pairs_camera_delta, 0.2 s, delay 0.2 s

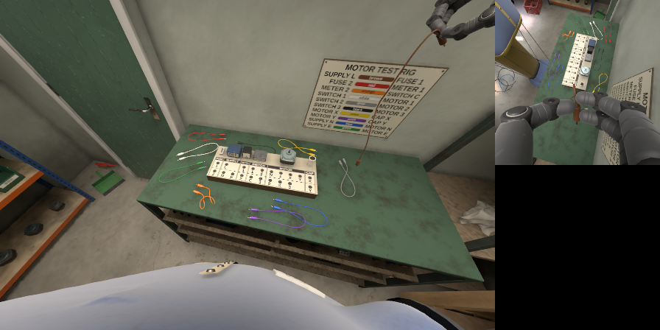R 475 -322 409, -42 56 72, 2 -78 62, 2, tips 0 -15 159, 15 6 161, -15 14 160. Base. Camera 754, -1 -62 -79

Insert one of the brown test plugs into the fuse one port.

position x=+1 y=+1 z=-1 grip=-2 thumb thumb_x=+0 thumb_y=+3 thumb_z=-1 index index_x=+0 index_y=-2 index_z=-1 middle middle_x=+0 middle_y=-3 middle_z=-1 | base forward=+0 left=+103 turn_left=+3.5
